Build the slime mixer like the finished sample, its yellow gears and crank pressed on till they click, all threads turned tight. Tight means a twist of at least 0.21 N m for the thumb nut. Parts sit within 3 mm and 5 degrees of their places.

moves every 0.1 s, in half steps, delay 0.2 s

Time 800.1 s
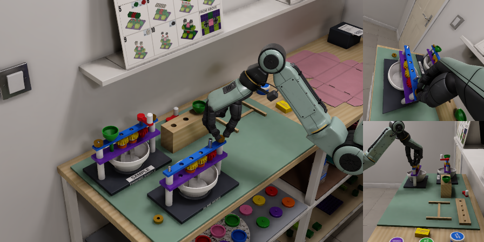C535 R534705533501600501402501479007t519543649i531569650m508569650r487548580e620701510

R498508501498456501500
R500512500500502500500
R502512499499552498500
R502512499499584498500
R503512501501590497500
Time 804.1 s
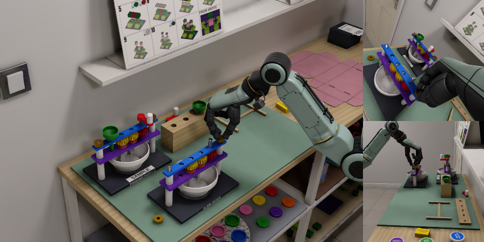C535 R534706532500600500415500553006t519543649i531567649m508569650r487548580e625703501

R500508500501576497500
R499502498501544497500i501505502m500500501
R500496500501504497500
R503498501499460498500i500505502
R504500502500428500500i500501500
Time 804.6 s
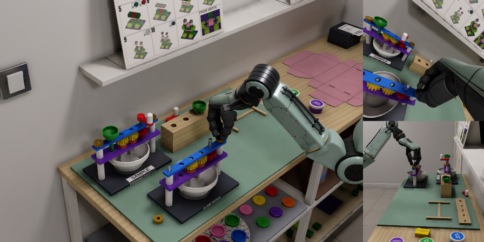C535 R533705532500600500449501586007t519543649i531570651m508569650r487548580e619702499

R504498502499416503500i499498499
R501498502498416501500i500497499
R499498503498416501500m500501500
R498500504498416501500
R499500503499414503500
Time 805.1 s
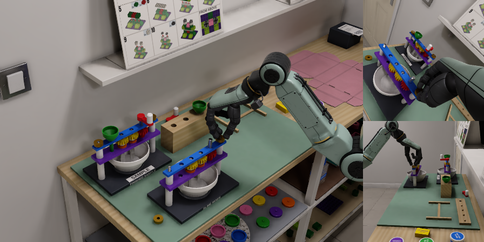C535 R534705532501600500404501528007t519543649i531569650m508568650r487548580e625703504

R501500502498412501500
R499498503500408500500
R498500504500422500500
R499508503497458499500
R501512502497502499500
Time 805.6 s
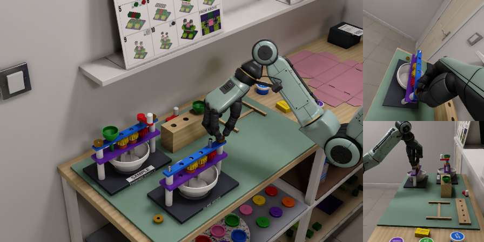C535 R534705533500600501413501450007t519543649i531569650m508569650r487548580e616699515

R503512498499550498500
R503512498501584497500i499500500
R502512499501592497500
R502512499501588497500m500499500
R502512499501586497500
